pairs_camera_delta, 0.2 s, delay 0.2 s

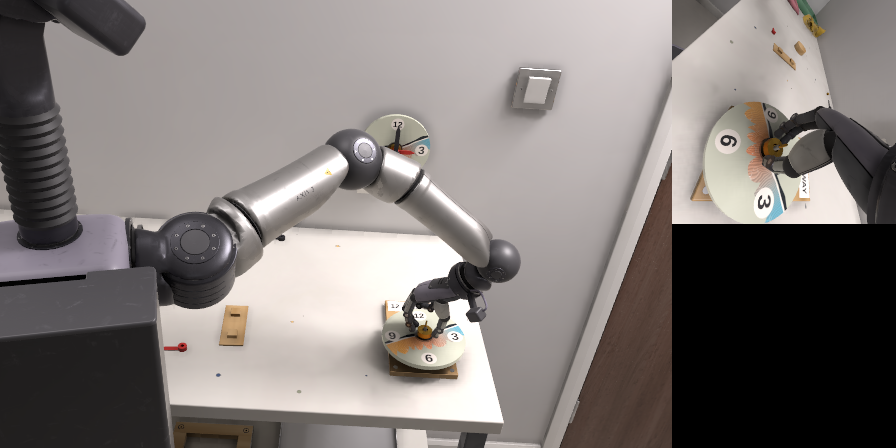R 157 185 1155, -6 84 53, -89 -29 35, 27, tips 13 18 105, 20 58 105, 5 57 105, -8 34 55. Base. Camera 830, 6 -84 -54

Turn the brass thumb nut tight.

position x=+2 y=+0 z=+0 rotation rx=-0.1 ry=+1.6 rz=+1.1 grip=-6 thumb thumb_x=+0 thumb_y=+0 thumb_z=+0 index index_x=+0 index_y=-6 index_z=+0 middle middle_x=+0 middle_y=-3 middle_z=+0 ring ring_x=+0 ring_y=+1 ring_z=+0 | base forward=+0 left=+0 turn_left=+0.0
